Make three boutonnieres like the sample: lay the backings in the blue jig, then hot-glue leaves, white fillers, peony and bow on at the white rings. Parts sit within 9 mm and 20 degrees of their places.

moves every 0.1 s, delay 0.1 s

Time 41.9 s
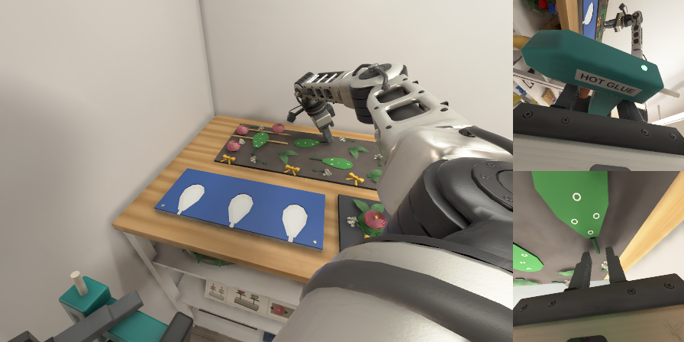C540 R563601414550586506488500599024e553534343 L465576272568517571512401512053e442602173 E454540

R500501500
hold
R500500500500500500482
hold
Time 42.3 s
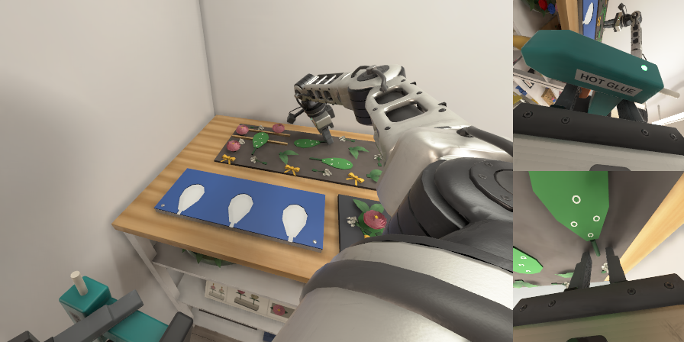C540 R563602414550586506488500599019e553534343 L465576272568517571512401512053e442602173 E454540

hold
hold
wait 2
R500488500
R499476498500501500500
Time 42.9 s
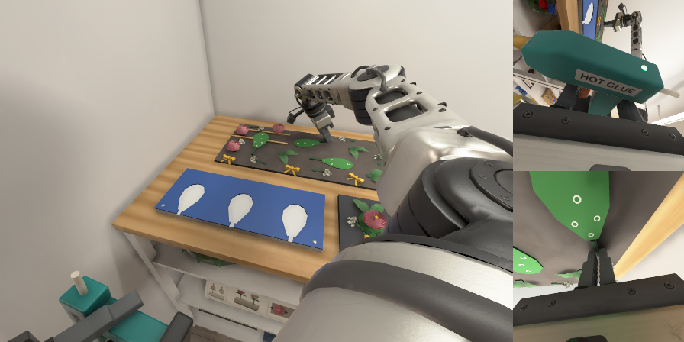C540 R563601414550586506488500599006e553534343 L465576272568517571512401512053e442602173 E454540

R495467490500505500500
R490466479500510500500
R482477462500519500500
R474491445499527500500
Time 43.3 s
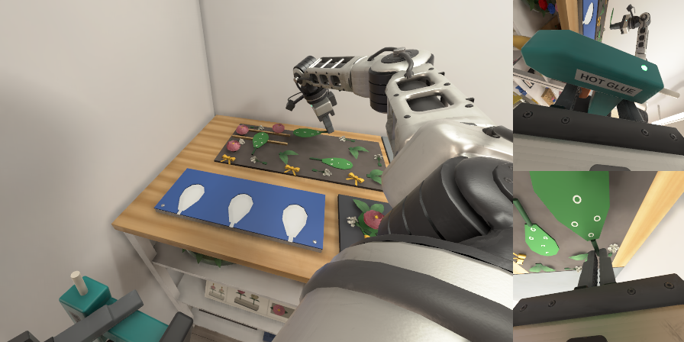C540 R560588408550586501499499600006e558528342 L465576272568517571512401512053e443602173 E454540

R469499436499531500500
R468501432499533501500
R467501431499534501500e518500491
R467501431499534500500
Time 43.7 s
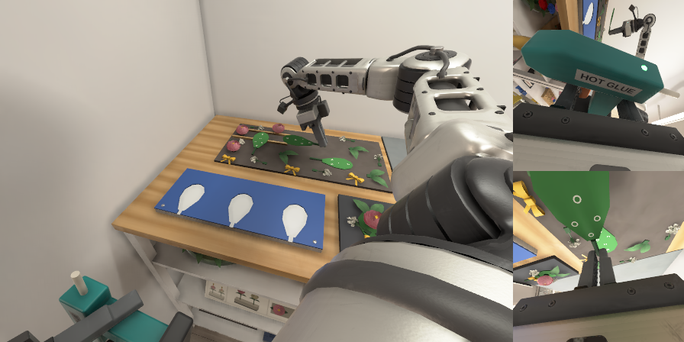C540 R548587381546587480542499591006e568528338 L465576272568517571512401512053e442602173 E454540

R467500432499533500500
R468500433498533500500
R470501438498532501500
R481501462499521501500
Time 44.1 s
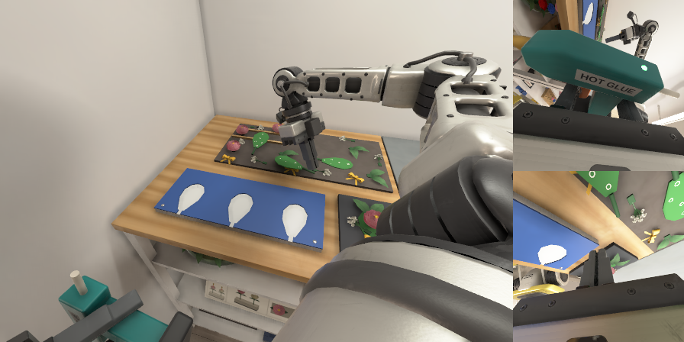C540 R535587353532587462578499562002e575529334 L465575272568517571512401512053e442602173 E454540

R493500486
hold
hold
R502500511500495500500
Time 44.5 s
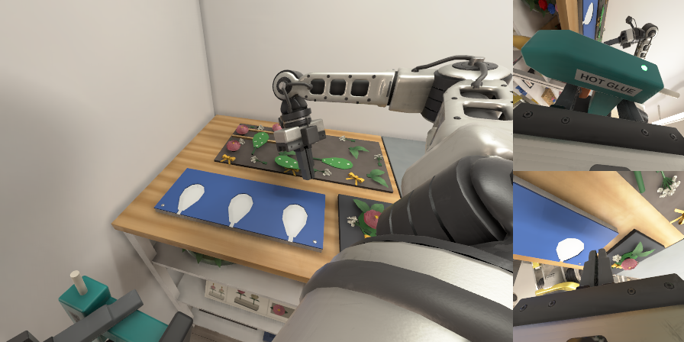C540 R531587347526587458585500552002e578530333 L465575272568517571512401512053e442602173 E454540

R504500525500488501500
R506501544498479502500
R508502555497474502522
R507501549498477501500
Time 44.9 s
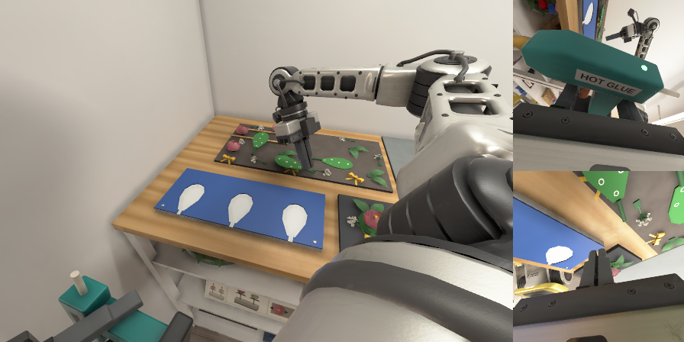C540 R534587363535586463569503573017e569528337 L465575272568517571512401512053e442602173 E454540

R505501534499484500500
R502500517500491500500
R501500506
hold
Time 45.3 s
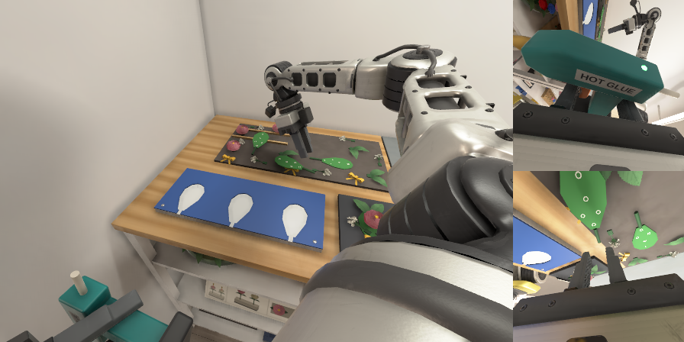C540 R535587372540586468557504582024e564527340 L465575272568517571512401512053e442602173 E454540

R500500500
R500501499
R505505496
R510511492501501500500
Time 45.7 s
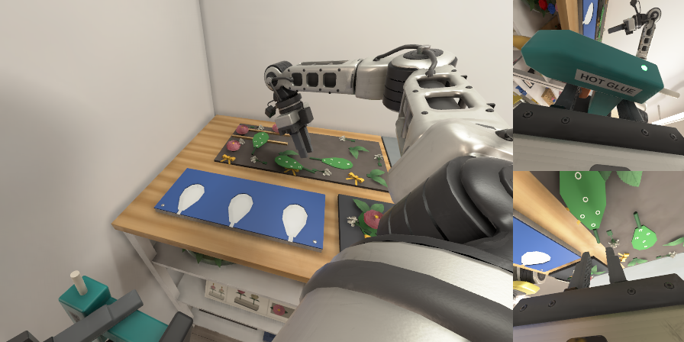C540 R535587372540586468557504582024e564527340 L465575272568517571512401512053e442602173 E454540

R513517489
R512521490
R507520494500500499500
R503517498
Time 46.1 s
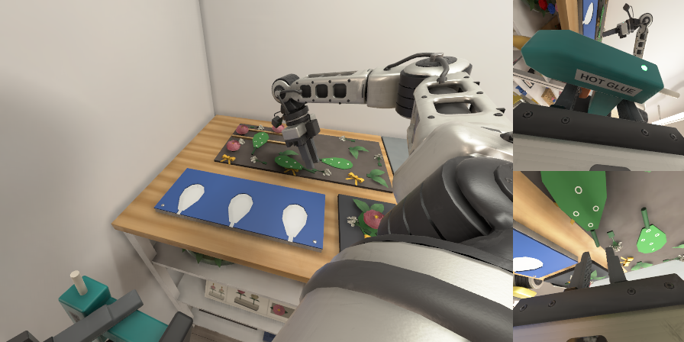C540 R540595368540586469557503582024e569530338 L465575272568517571512401512053e442602173 E454540

R500512500
R500508500
hold
hold
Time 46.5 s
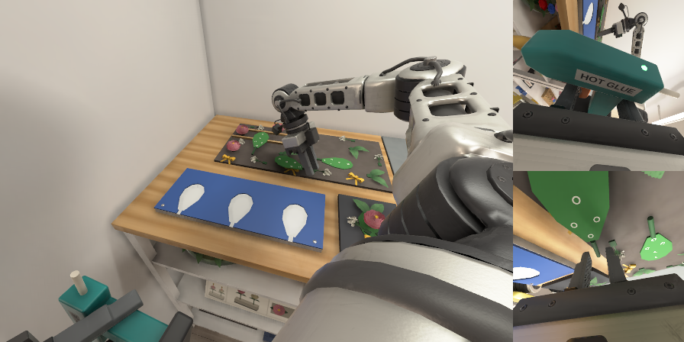C540 R540600368540586469557503582024e569531338 L465575272568517571512401512053e442602173 E454540

R500500500500500500482
hold
hold
hold
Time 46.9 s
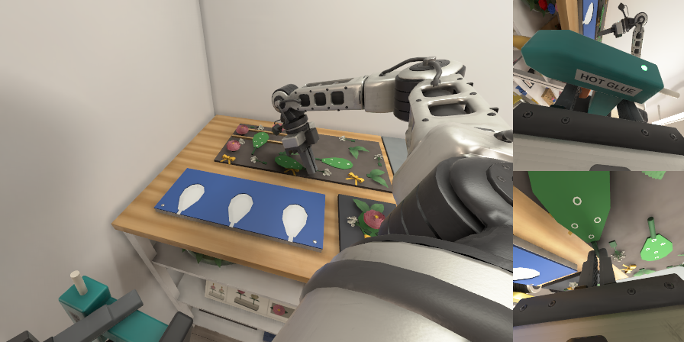C540 R540600368540586469557503582006e568531338 L465575272568517571512401512053e442602173 E454540

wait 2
R500488500
R500476499500501500500
R497471491500505501500
R493473481500510500500
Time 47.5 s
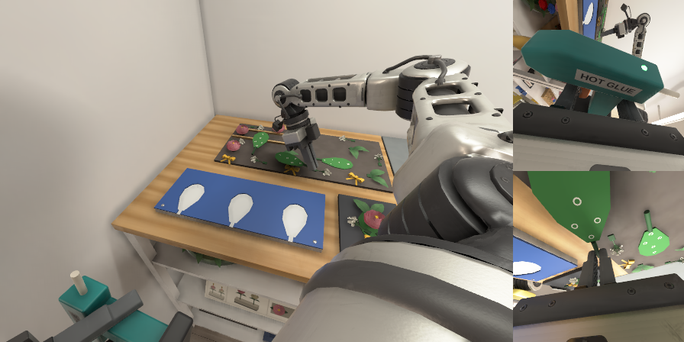C540 R540595368540586469558503581006e570530337 L465575272568517571512401512053e442602173 E454540

R487483466500519500500
R481494453500527500500
R478500445500531499500
R477501443500533499500
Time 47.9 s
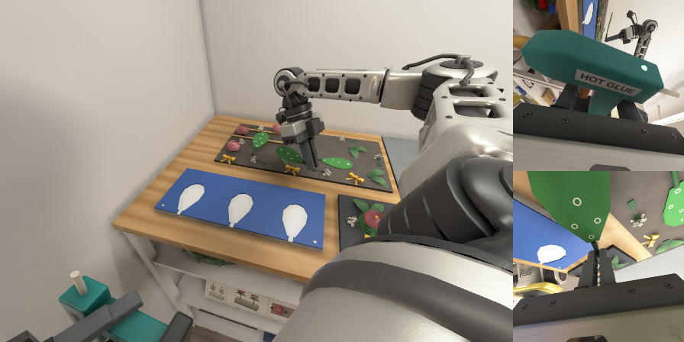C540 R534587352528587459580502560006e578531333 L465575272568517571512401512053e442602173 E454540

R476500442500534500500
R476500442499534500500
R476500443499534500500
R476502445499533500500e520509479
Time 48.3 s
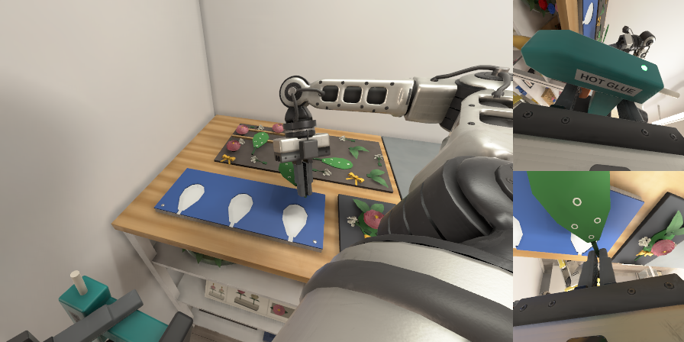C540 R526587330510587452598501522006e585533327 L465575272568517571512401512053e442602173 E454540

R479507451499529500500e517509481
R483514461499524500500e512509485
R489522477500515501500e506504492
R494526490500507501500
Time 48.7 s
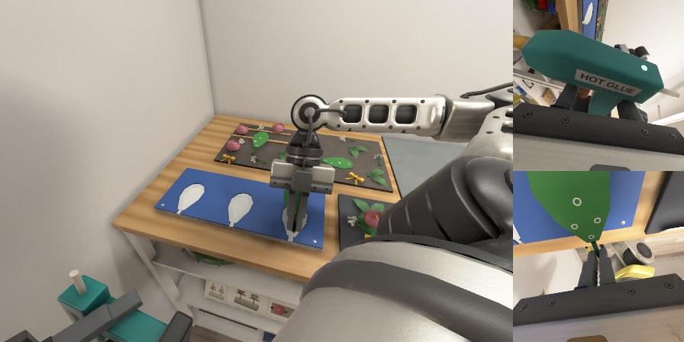C540 R517592309489587452597500477006e593536319 L465575272568517571512401512053e442602173 E454540

R498522497
R500513499
R500506500
hold
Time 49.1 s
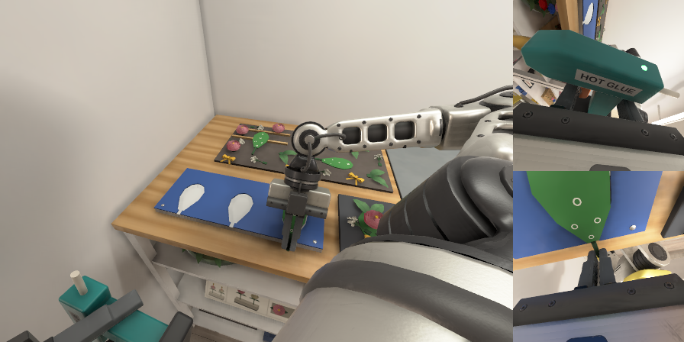C540 R516599307487587452597500474006e592536320 L465576272568517571512401512053e442602173 E454540

hold
hold
R502500501498500498500
R502501501497500497500
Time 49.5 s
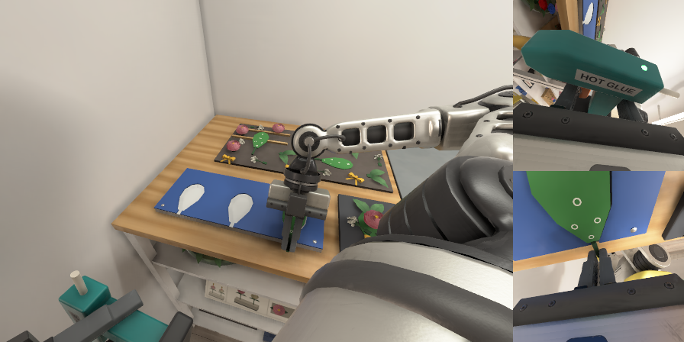C540 R516600307487587452597500474006e592536320 L465575272568517571512401512053e442602173 E454540

R502503501
R501503500499500499500
R500502499
R499501498
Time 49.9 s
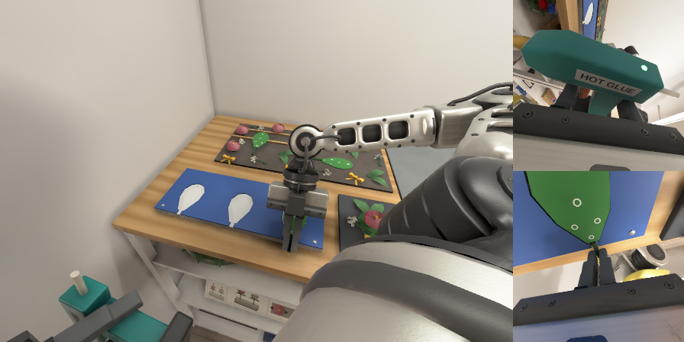C540 R517601308489586449596497474006e591535322 L465575272568517571512401512053e442602173 E454540

hold
R500500499500500500510
R500500499500500500508
hold
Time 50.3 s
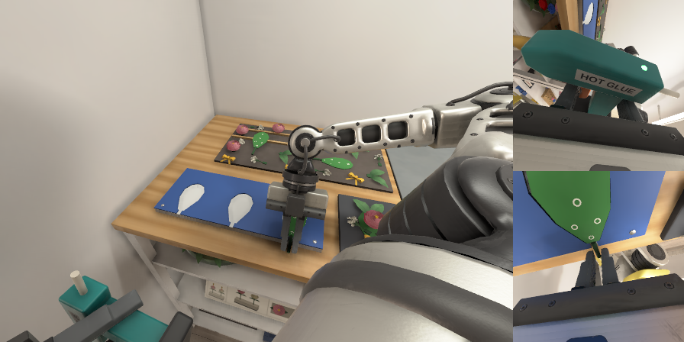C540 R516601307489586449596497474015e591535322 L465575272568517571512401512053e442602173 E454540

hold
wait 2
R500489500
R500477502500501500500
R500469509502505500500
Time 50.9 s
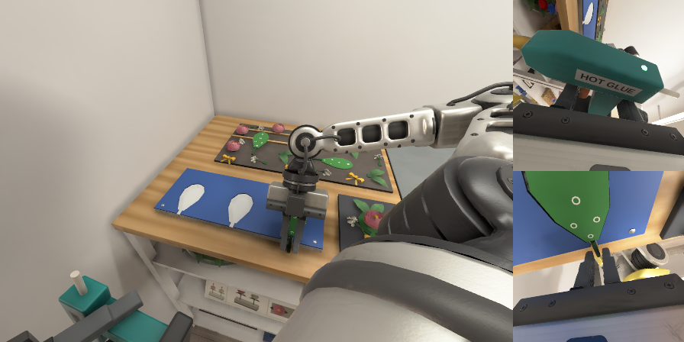C540 R516598307489586449596497474014e592535321 L465575272568517571512401512053e442602173 E454540

R500470519503510499500
R500481536505518498500
R502494552508525496511
R508500563509530495500e504504494
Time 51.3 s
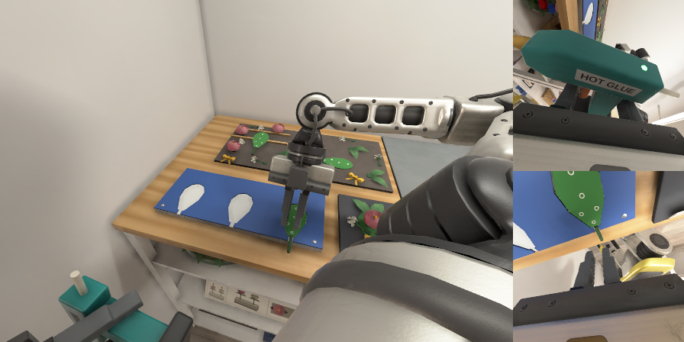C540 R516588318482589458589497455015e595536318 L465575272568517571512401512053e442602173 E454540

R513502566509532494500e503504496
R519502566508533492500e501501499
R524502565508532491500e498500502
R529502563507532490500
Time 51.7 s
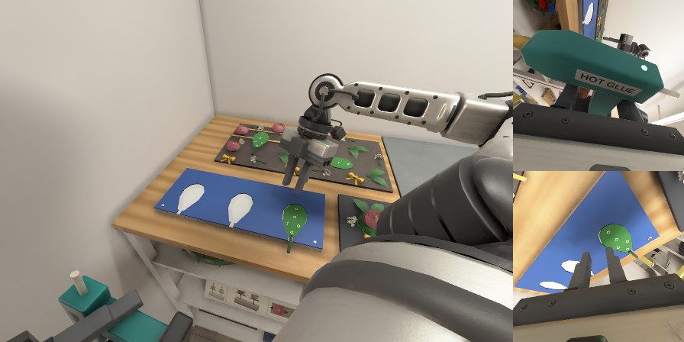C540 R521588343476594477563497423025e595537317 L465575272568517571512401512053e442602173 E454540

R533502559506533490500
R537502555504533489500
R539501552503532488500
R540501546502531488500
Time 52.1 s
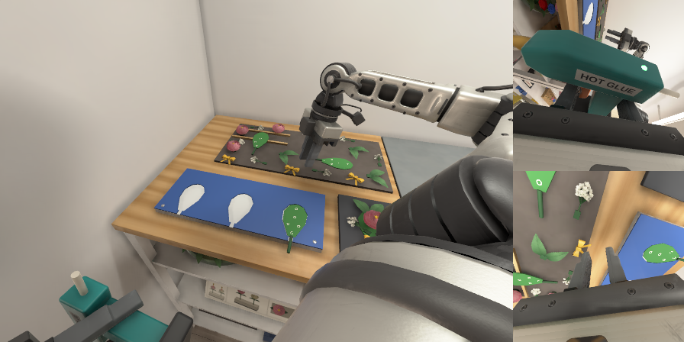C540 R534589368483598495520498402025e594536319 L465576272568517571512401512053e442602173 E454540

R538501538501529489500
R530501527500522492500
R519501516500514494500
R509501507500507497500
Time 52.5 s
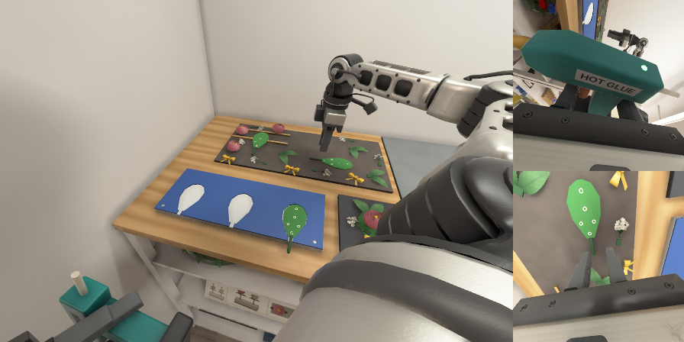C540 R550589385498600499477499403025e589533324 L465576272568517571512401512053e442602173 E454540

hold
hold
hold
R493502502
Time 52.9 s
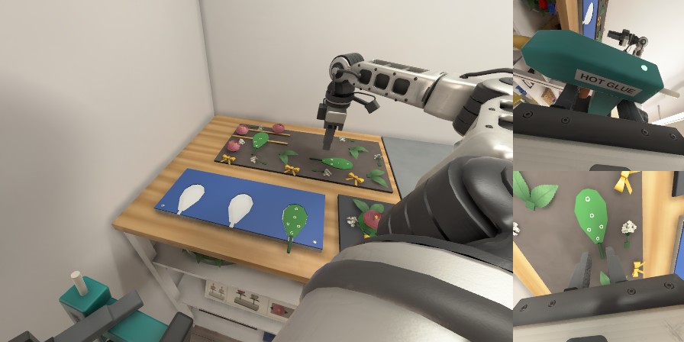C540 R552589386499600500473499404025e589533324 L465576272568517571512401512053e442602173 E454540

R486506504501499499500
R482515505
R483523504
R490526502
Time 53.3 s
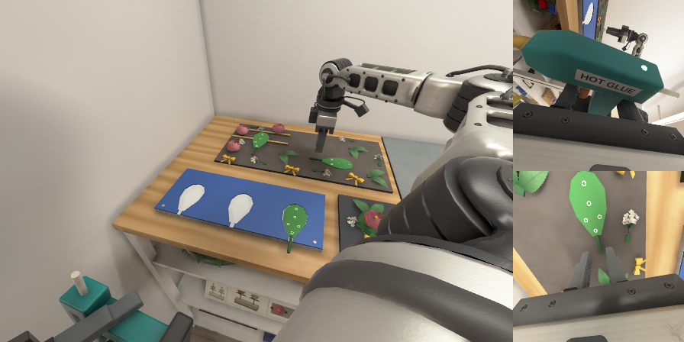C540 R545595388500600500474500403025e585532328 L465576272568517571512401512053e443602173 E454540

R497525500
R500518500
R500511500
hold
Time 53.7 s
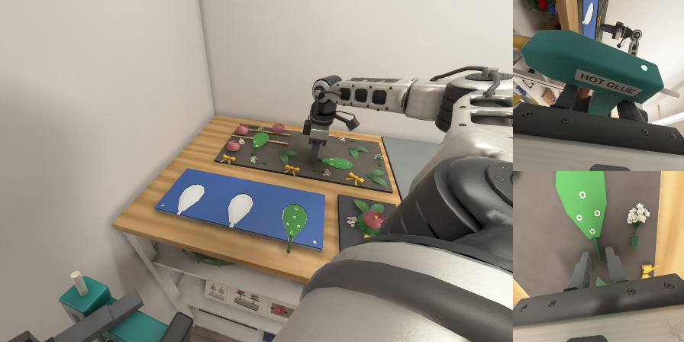C540 R544603388500600500474500403025e583533329 L465576272568517571512401512053e442602173 E454540

R500501500
R500500500500499500482
hold
R500500500500500500500
hold
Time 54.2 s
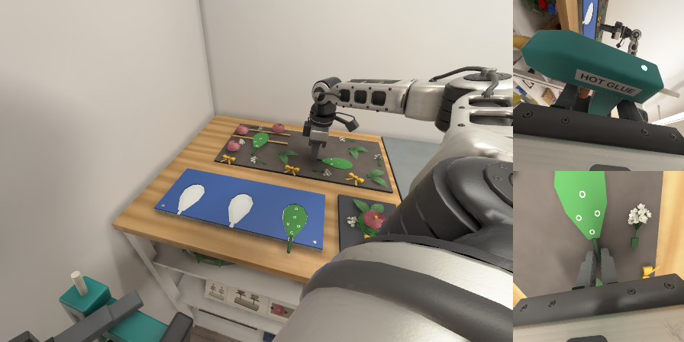C540 R544603388500600500475500403006e583533329 L465576272568517571512401512053e443602173 E454540

hold
R500500500500500500497
hold
hold
R500489500500500500507
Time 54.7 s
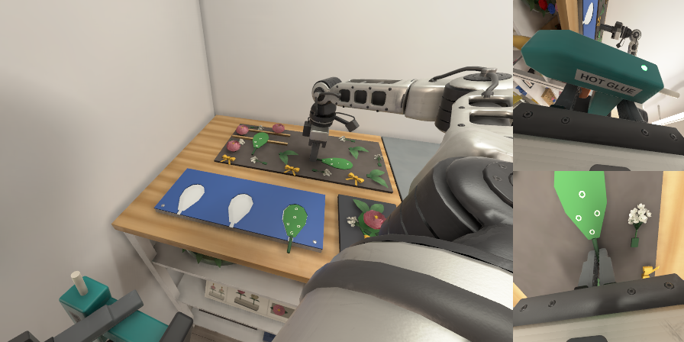C540 R544603388500600500475500403005e583533329 L465576272568517571512401512053e442602173 E454540

R499476499500499500500
R494467493500496500500
R487465485500491500500
R476476473500482500500
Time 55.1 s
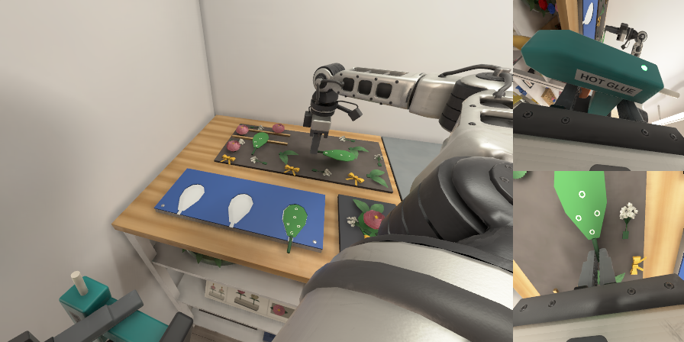C540 R543593386500600501479501402006e585532328 L465576272568517571512401512053e442602173 E454540

R467491462500475500500
R462500456499472500500
R460501454499471500500
R459501453499470500500
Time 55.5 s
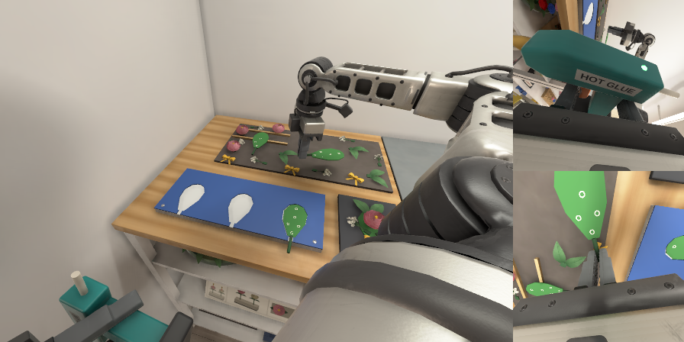C540 R529589370500600501515501401006e587532326 L465576272568517571512401512053e442602173 E454540

R459500453500470500500
R460501453500470500500
R460501454499470500500e479493516 Le500501500
R460500454499471500500
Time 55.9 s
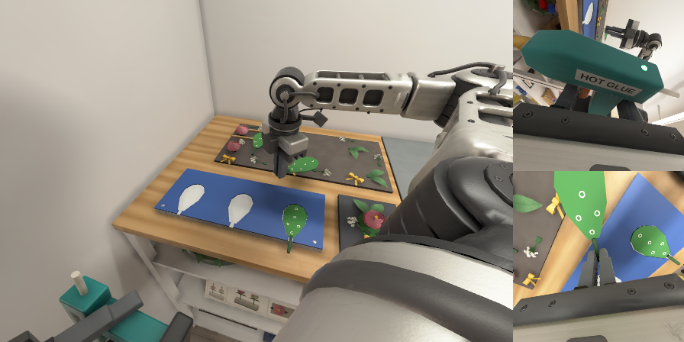C540 R510589347501600501561500420006e580531331 L465576272568517571512401512053e442602173 E454540

R460499454500471500500
R460501453499471500500
R460502455499471500500
R464506459499474500500e452489517
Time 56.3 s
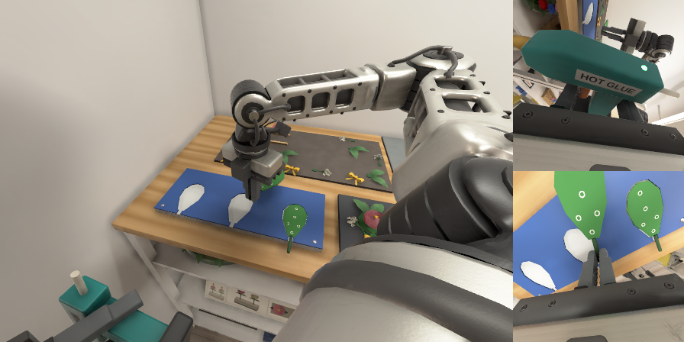C540 R495589330501600501586500448006e568527338 L465575272568517571512401512053e442602173 E454540

R471513465499478500500
R482521478500486501500
R491526490500493501500
R497522498
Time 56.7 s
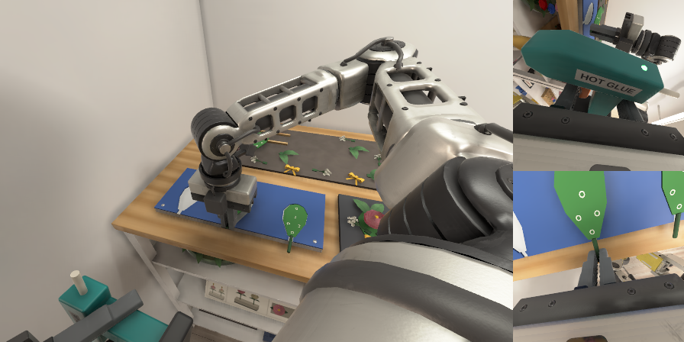C540 R485596317501600501596500474006e551525344 L465575272568517571512401512053e443602173 E454540

R500514500
R501506501
hold
R500500500
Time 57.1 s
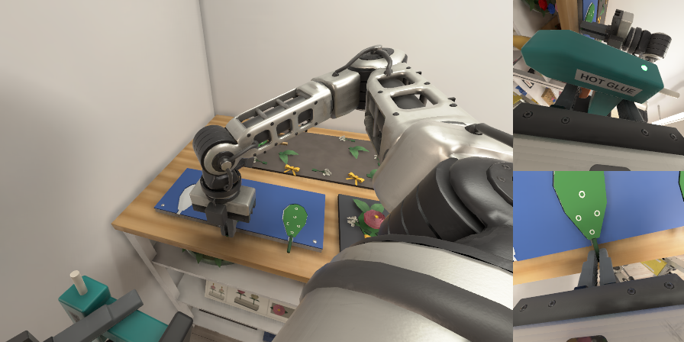C540 R484601317500600501597500475006e549528344 L465575272568517571512401512053e442602173 E454540

hold
R500500500
R500501501
R499501502499501501500
R499502502
R500504501
